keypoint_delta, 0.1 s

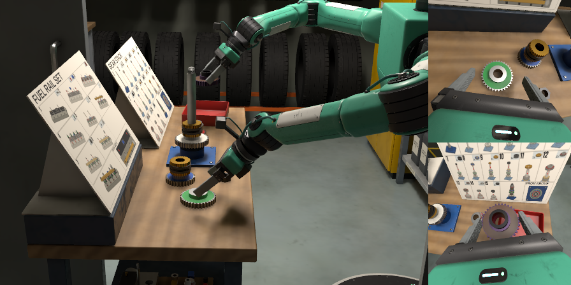R -20 489 1870, -68 72 -14, -21 0 98, 85. L -14 604 1286, -68 70 20, 27 -1 96, 110. Camera 1540, 0 36 93, 100 -1 0

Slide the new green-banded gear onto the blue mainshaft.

R509539534487498521506498504 L500500500501500500501500500
